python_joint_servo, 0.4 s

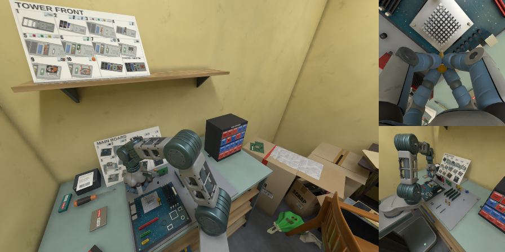R joints 32 -67 19 100 0 62 -54, 514 133 120, -1 -1 -100, 1 100 -1, 9, tips 0 -14 156, 14 0 156, 0 15 156, -15 0 156. Torso joints 590. Base. Camera 19 118 739, 76 -44 -48, -50 -87 0
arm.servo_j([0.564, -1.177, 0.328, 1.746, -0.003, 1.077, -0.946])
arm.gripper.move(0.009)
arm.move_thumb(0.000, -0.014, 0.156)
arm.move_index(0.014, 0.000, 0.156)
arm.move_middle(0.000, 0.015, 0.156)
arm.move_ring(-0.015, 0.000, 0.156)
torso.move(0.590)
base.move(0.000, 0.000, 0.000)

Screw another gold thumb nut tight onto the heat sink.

arm.servo_j([0.561, -1.180, 0.363, 1.762, -0.005, 1.019, -0.951])
arm.gripper.move(0.000)
arm.move_thumb(0.000, 0.010, 0.139)
arm.move_index(-0.023, 0.000, 0.127)
arm.move_middle(0.000, -0.023, 0.127)
arm.move_ring(0.023, 0.000, 0.127)
